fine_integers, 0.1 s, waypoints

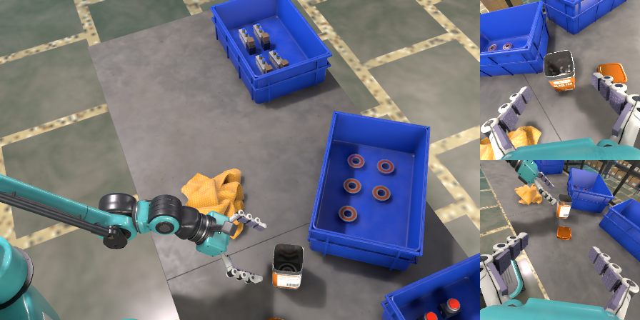R 493 -314 1077, 52 67 -53, 78 -63 -2, 116. L 654 -26 995, 71 -33 -63, -43 -90 0, 116. Camera 499 -466 2035, 15 55 -82, 94 -34 -5
49309,-31408,107676,-21858,-10296,-12038,11600,65406,-2639,99531,26121,-5856,12523,11600

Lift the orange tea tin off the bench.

49365,-31361,107634,-21854,-10303,-12040,11598,70120,-4311,95531,26122,-5908,12436,11599
